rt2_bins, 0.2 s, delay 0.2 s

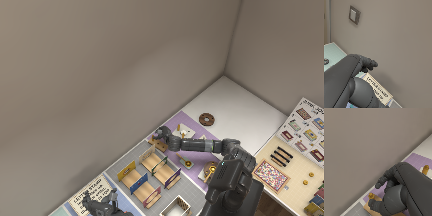R 516 -370 893, 66 14 -74, 21 -98 1, 14, tips 15 27 125, 15 67 126, 6 44 74, -10 40 66, -21 39 59. L 470 160 1199, 46 -69 -55, -79 -60 9, 96, tips 15 12 123, 21 -106 124, 4 -106 125, -13 -107 122, -28 -104 102. Base. Camera 40 435 2336, 30 -55 -78, -87 -49 1

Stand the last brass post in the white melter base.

0 134 128 113 129 126 128 219 128 128 128 128 128 128 128 128 128 128 128 128 128 128 128 128 128 128 128 128 128 0 128 128 128 128 128 128 128 128 128 128 128 128 128 128 128 128 128 128
